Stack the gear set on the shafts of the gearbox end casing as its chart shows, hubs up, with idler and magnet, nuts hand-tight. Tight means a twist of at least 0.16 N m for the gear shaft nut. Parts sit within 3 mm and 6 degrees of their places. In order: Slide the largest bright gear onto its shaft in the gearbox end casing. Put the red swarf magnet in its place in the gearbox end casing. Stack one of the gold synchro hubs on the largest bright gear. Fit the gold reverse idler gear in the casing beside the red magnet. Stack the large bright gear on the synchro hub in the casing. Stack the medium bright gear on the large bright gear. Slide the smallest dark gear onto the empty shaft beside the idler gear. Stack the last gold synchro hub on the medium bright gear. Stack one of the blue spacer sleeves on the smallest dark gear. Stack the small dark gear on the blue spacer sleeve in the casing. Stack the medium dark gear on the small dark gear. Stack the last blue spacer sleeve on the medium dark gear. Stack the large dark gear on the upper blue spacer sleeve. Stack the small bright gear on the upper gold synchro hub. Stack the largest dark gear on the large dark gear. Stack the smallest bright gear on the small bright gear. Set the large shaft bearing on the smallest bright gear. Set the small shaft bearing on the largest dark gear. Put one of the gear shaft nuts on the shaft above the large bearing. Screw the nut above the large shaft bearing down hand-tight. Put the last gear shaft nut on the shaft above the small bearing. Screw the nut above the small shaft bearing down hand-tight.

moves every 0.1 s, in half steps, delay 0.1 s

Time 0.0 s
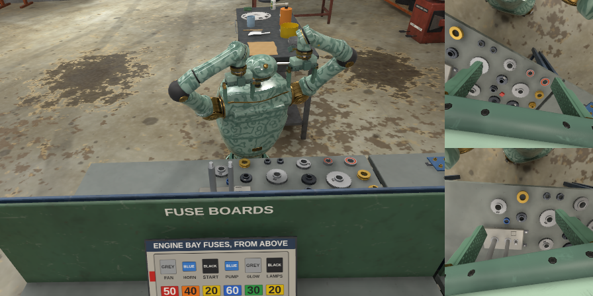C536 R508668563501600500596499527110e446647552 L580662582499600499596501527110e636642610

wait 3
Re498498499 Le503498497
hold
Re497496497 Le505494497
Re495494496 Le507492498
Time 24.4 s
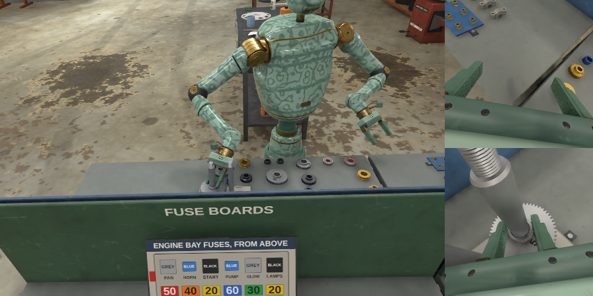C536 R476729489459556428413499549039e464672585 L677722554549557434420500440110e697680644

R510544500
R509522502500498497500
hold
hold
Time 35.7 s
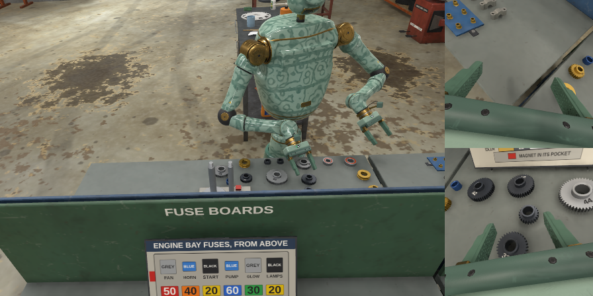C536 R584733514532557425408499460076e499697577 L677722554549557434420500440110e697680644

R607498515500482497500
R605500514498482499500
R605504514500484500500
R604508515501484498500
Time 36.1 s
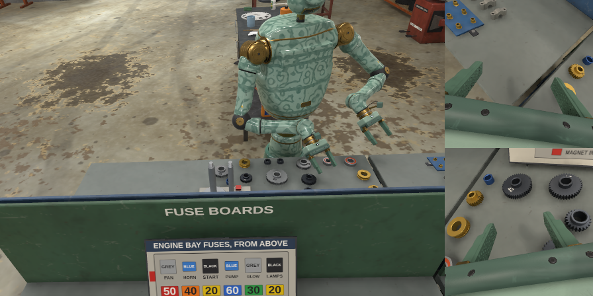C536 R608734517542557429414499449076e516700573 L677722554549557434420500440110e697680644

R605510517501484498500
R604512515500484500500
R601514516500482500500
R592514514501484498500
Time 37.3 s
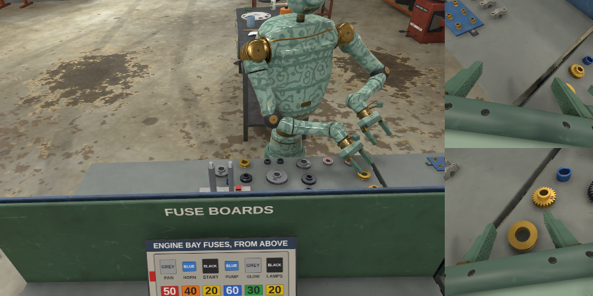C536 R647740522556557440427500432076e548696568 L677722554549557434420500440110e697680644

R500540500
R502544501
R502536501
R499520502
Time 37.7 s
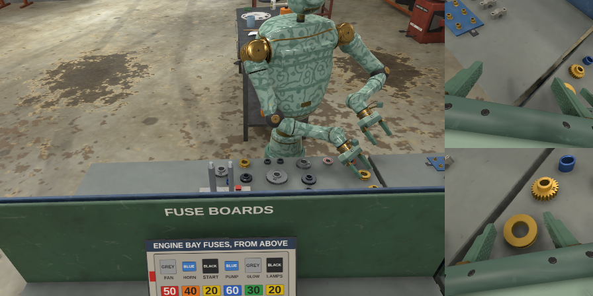C536 R648748522556557440427500432076e550696569 L677722554549557434420500440110e697680644

hold
R499500502
hold
R500500500500500500460 L500500500500500500460
R500498500500500500460 L500500500500500500460
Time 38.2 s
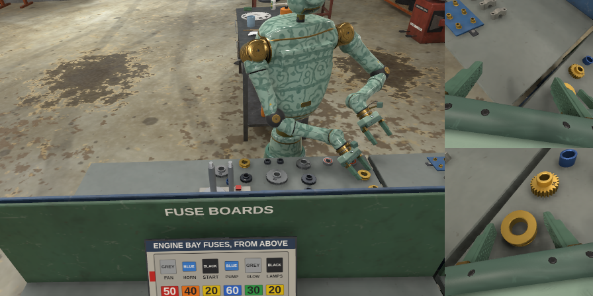C536 R647750522556557440427500432076e551696569 L677722554549557434420500440110e697680644

R500498500500500500460 L499498502500500500460
R500498500500500500490 L499498502500500500478
R500498500500500500490
R500498500500500500490 L500500500
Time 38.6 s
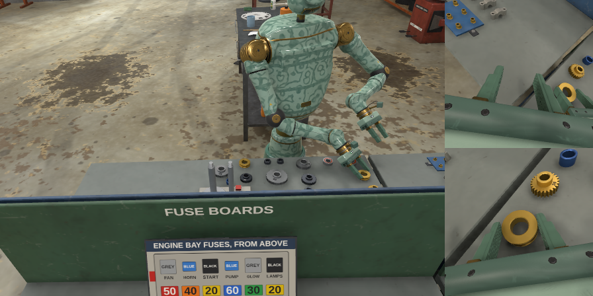C536 R648750522556557440427500432055e551696569 L677722554549557434420500440048e697680644

R500494500 L502500504
R499472502 L513502521500492500500
R496444499 L528506541500484500500
R488420493e472502490 L542508563500478500500
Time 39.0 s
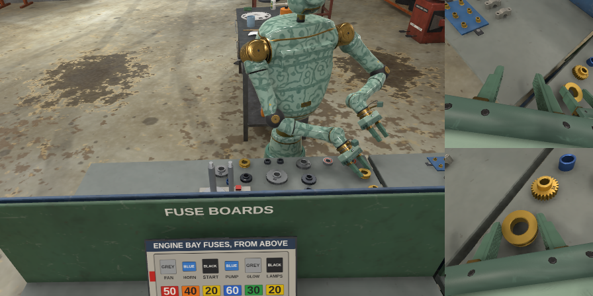C536 R648745522556558440427500432055e550696569 L679723557551558436422500437048e697680646

R479406485 L552510579500474500500
R463406475 L557512585500472500500
R454412468498502499500 L557512585501470498500
R448412462 L558512587501468498500
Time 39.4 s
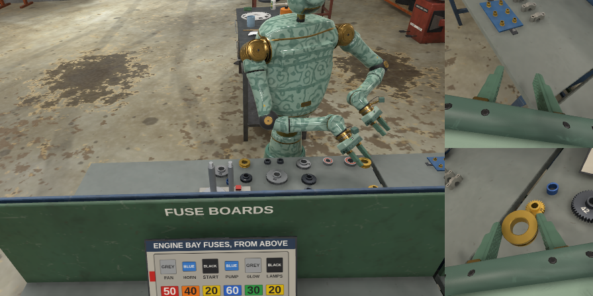C536 R640724517556557440427500432055e540695563 L692726577564558449438500421048e700676660

R446414461500504500500 L557512585500470500500
R445416460 L557512585500470500500
R442420460 L557512588501470498500
R437426456500502500500 L555512587501470498500
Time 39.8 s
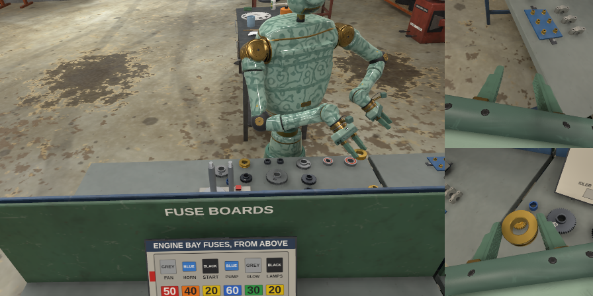C536 R630707510555558439426500433055e533693558 L703728593573557462454499411048e702671668

R433428453498504499500 L554512586501468498500e514462527
R431434451e453478475 L549510579500472500500
R428438449500504500500 L542510571500476500500
R430446453 L532508555503480500500
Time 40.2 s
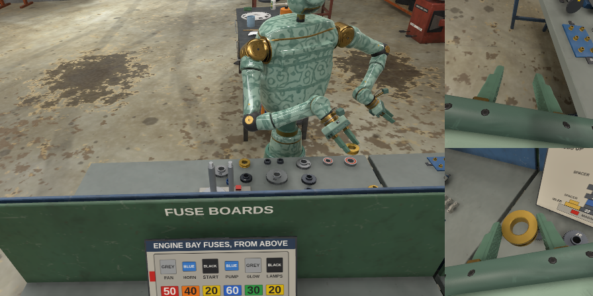C536 R615693500554557438424500434055e523688552 L715730611579557478474499404048e704662674

R436454455 L522504539503486500500
R450464464 L512502520500492500500
R462476474
R480486486498502499500
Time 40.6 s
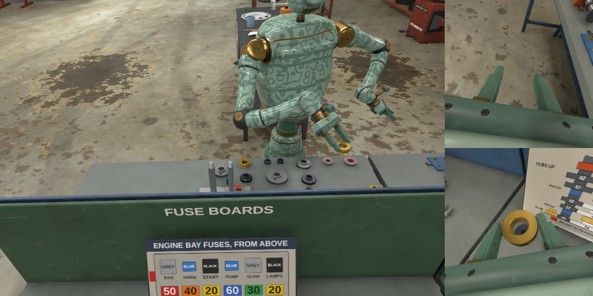C536 R602684492553558438424500435055e512682546 L719731618581557485482500402048e706658676

hold
L500498500
hold
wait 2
B501500498
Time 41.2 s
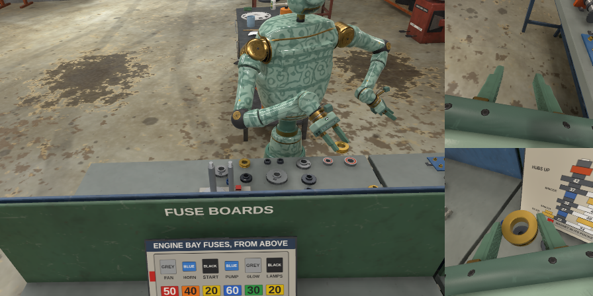C536 R601683490553557437423500436055e510680546 L719731618581557486483500402048e706658676

B503499490
B505497479
B507496468
B509494458
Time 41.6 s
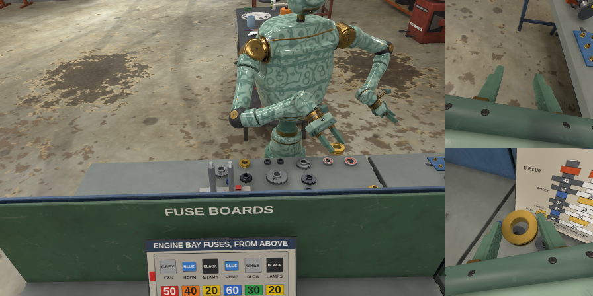C536 R595683488550557435420500440055e507680547 L718731610580557482478500402048e707658670

B511493449
B513492440
B514491435
B516490428
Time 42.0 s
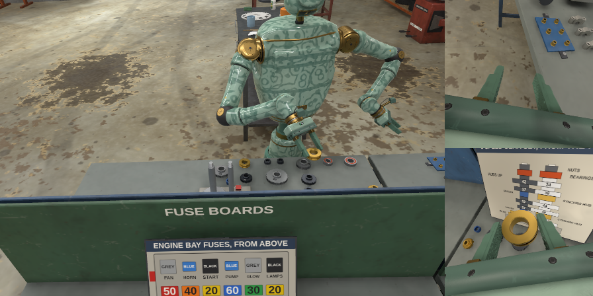C536 R569683481538557427411500454055e494680553 L711731581576557469462500408048e710658645

B516489426
B517489423
B516489424
B516489424
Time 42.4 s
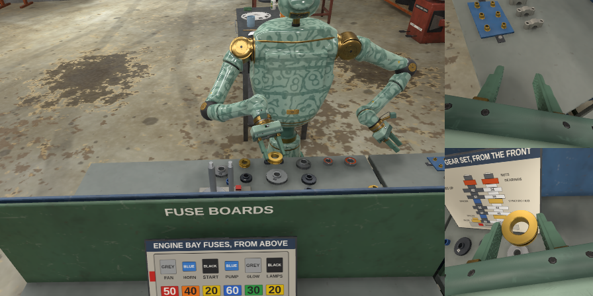C536 R532683479520557420403500475055e476680567 L693731544567557452442500419048e707658607

B516490427
B515490433
B514491439
B512493447
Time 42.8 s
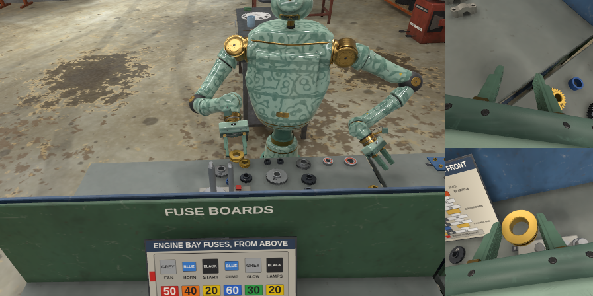C536 R497683485503557418400500497055e461680583 L669731513555557439426500433048e696658570

B510494454
L502500501 B507495465
B505497475
B503498486
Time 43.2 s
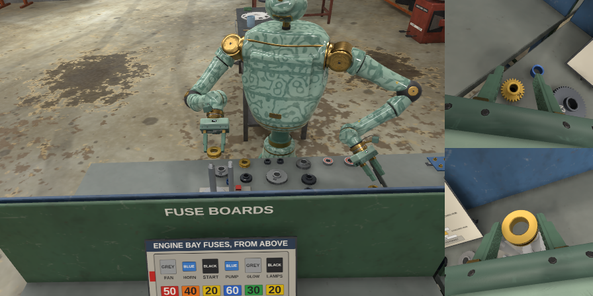C536 R478683492492557418400500510055e454680595 L652731498546557432418500443048e684658549

hold
hold
hold
hold
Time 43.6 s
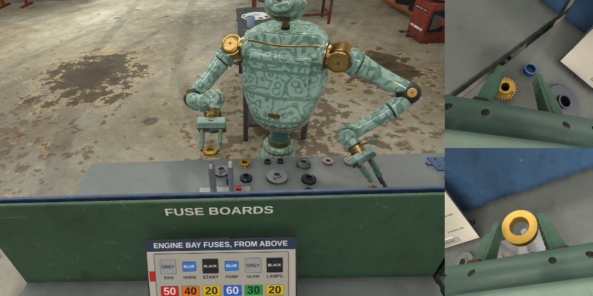C536 R476683494491557418401500511055e453680598 L649731496545557432417500445048e682658546

hold
R497508503
R493518505
R493520505
R496516505
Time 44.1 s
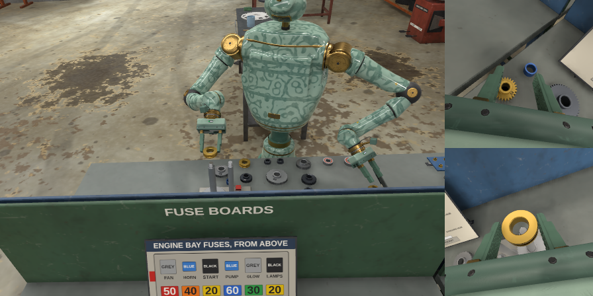C536 R475685494491557418401500511055e453681600 L650731497545557432417500445048e682658546

R497508503
hold
hold
hold
hold
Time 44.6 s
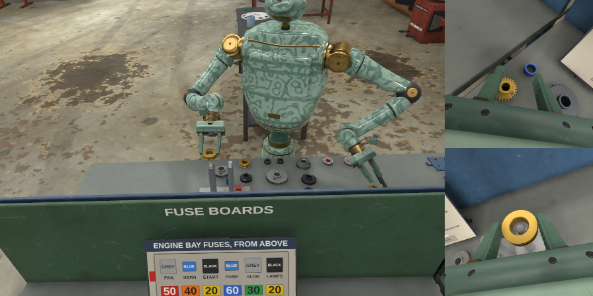C536 R475687494491557418401500511055e453681601 L650731497545557432417500445048e682658546

hold
R499496502
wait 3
R503514490 L509516505
R507528479 L518536507
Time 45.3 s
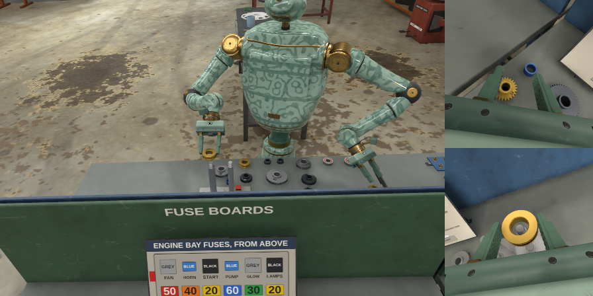C536 R474687494491557418401500511055e453681601 L650731497545557432417500445048e682658546

R507534485 L519548505
R503538497500500500500 L516552506
R499546502 L508544506
R500552503 L502530504
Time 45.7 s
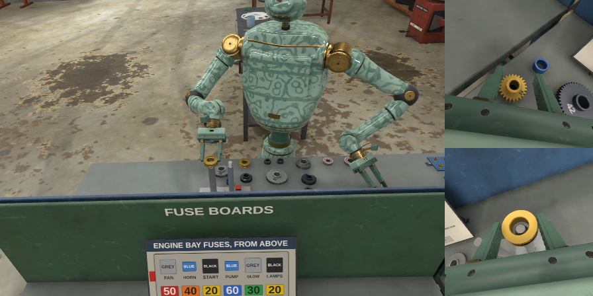C536 R475695491491557419401500511055e455683600 L653741498545557432417500445048e681662548

R502566501e517522517 L499516502
R499584502e522526518 L500504500
R500592503e523524516
R500592503e524522512
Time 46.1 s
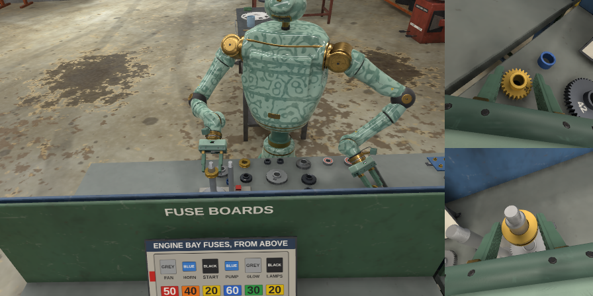C536 R475713491491557419401500511055e460689604 L654746498545557432417500445048e680665549

R500588503
R500576503
R500556503
R500538503
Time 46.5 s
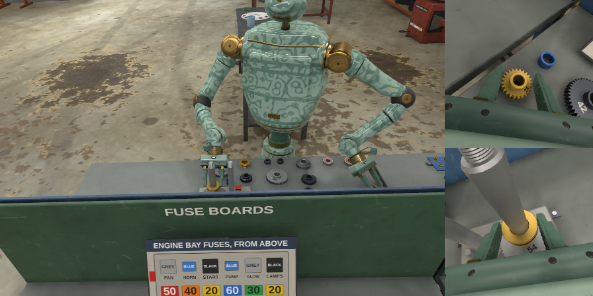C536 R475729491491557418401500511055e463692605 L654746498545557432417500445048e680665549

R500520503
hold
R500498503
hold
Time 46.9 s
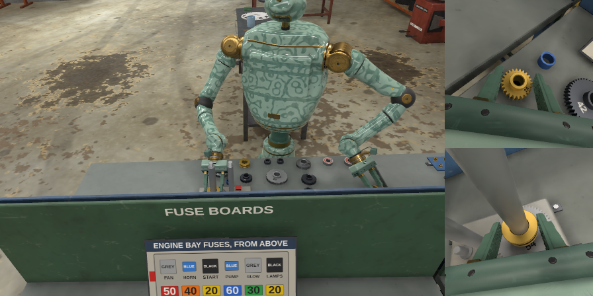C536 R475735491491557418401500511055e465693605 L654746498545557432417500445048e680665549

R500498503500500500512 L499500502500500500460
L499500502500500500460
L500498500500500500469
R500500500
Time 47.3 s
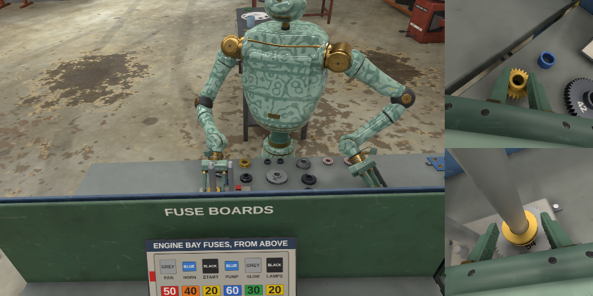C536 R475735492491557418401500511067e465693605 L653746498545557432417500445028e680665549

R500498503 L500494500
R501490521 L500472500
R503482544500502500500 L496446502
R505478561500504500500 L467434502500508500500
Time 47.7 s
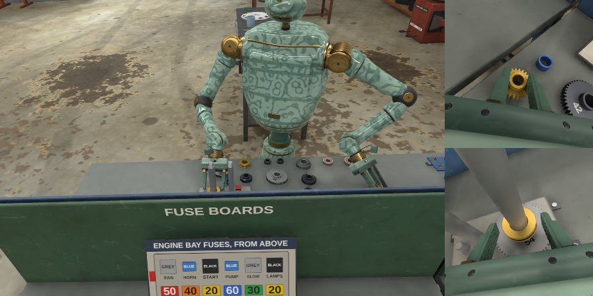C536 R475733495491557419401500511067e464693607 L653742498545558432417500445028e681663548

R503476569500508500500 L436438502498518499500
R498480571501518498500e516516565 L409460500498524499500
R494484567501526498500e537524559 L395484499498530499500
R488486562500532500500 L386494500500532500500
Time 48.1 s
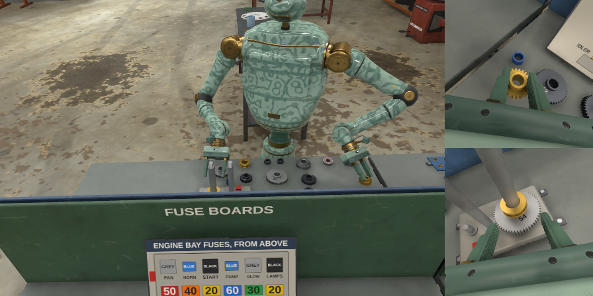C536 R476728511482558420403500523067e466696624 L635731498533557425408501460028e679665547

R481486557500534500500 L385494501499532502500
R477486553500534500500 L387494503499532502500
R472486552502534501500 L384492503500532500500
R472486547502532501500 L387492503500532500500e451540478
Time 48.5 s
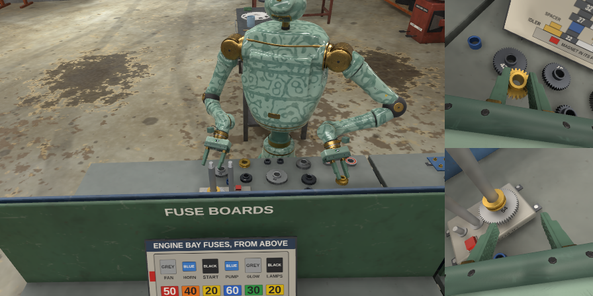C536 R471725524462558427411500546067e475700633 L609730498515557420402501483028e670677546

R474488541500528500500 L387494503499532502500
R479492532500522500500 L385494504499532502500
R485494521502516501500 L385494504499532502500
R491496511 L384494506502532501500
